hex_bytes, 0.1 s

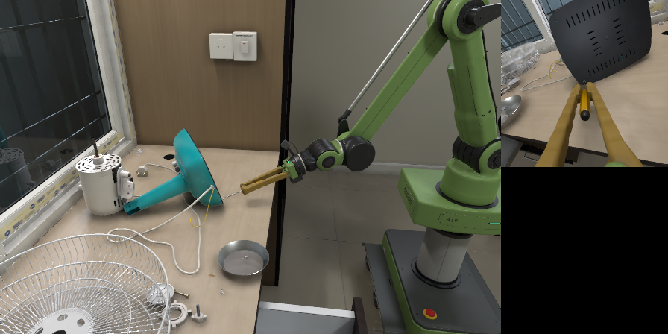R -14 552 924, -92 36 -17, -14 10 98, 8. Camera 606, 0 46 89, 100 0 0

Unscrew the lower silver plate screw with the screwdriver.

7FD8027F78097EDA30FFF
